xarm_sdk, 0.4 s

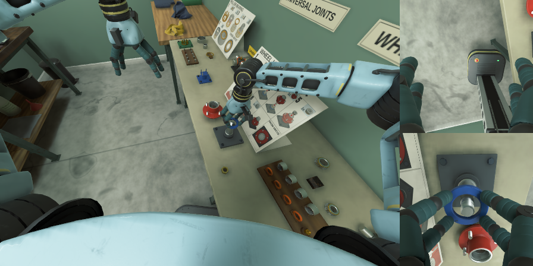R 495 -100 122, 0 0 -100, -34 94 0, 32, tips 19 -24 131, 19 24 131, -19 25 131, -19 -25 131. L 516 242 323, 0 0 -100, 0 -100 0, 112, tips 19 66 131, 19 -66 131, -19 -66 131, -19 66 131. Base. Head 6 57. Camera 125 7 572, 55 5 -84, 10 -100 0
right.set_servo_cartesian([494.9, -100.3, 121.5, -179.8, 0.0, -160.1])
right.set_gripper_position(240)
right.move_thumb(19.2, -23.6, 130.6)
right.move_index(18.6, 24.1, 130.8)
right.move_middle(-18.6, 24.9, 130.9)
right.move_ring(-18.6, -24.9, 131.0)
left.set_servo_cartesian([515.6, 242.2, 322.9, 180.0, 0.1, 0.0])
left.set_gripper_position(850)
left.move_thumb(18.6, 66.1, 131.0)
left.move_index(18.6, -66.1, 131.0)
left.move_middle(-18.6, -66.1, 131.0)
left.move_ring(-18.6, 66.1, 131.0)
base.move(0.0, 0.0, 0.0)
head.move(5.5, 56.6)

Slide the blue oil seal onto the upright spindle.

right.set_servo_cartesian([494.0, -100.3, 59.5, -179.9, 0.1, -160.1])
right.set_gripper_position(126)
right.move_thumb(18.2, -11.3, 126.7)
right.move_index(18.6, 5.5, 124.3)
right.move_middle(-18.6, 5.3, 124.4)
right.move_ring(-18.6, -5.5, 124.5)
left.set_servo_cartesian([515.7, 242.4, 322.8, 180.0, 0.1, 0.0])
